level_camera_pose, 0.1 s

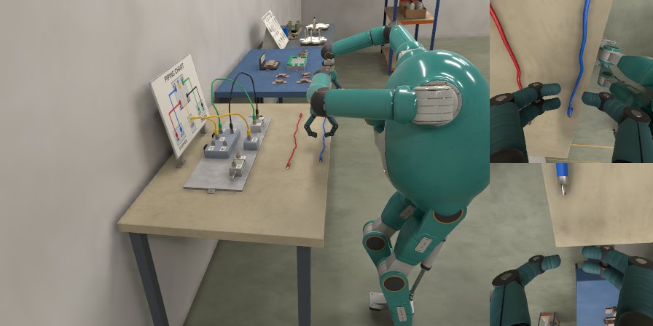R 366 700 1963, 3 98 21, -98 -1 21, 28, tips 0 -23 129, 12 22 130, -12 22 130. L 252 702 1473, -5 98 -21, 99 1 -16, 28, tips 0 23 130, 12 -22 130, -12 -22 131. Base. Camera 1604, -4 48 88, 100 8 0
R592675741503598521402499521028t500500500i500500500m500500500 L563676618495598479599501484028t500500500i500500500m500500500 B500500500

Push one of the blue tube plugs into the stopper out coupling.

Lm500499500 B498529500
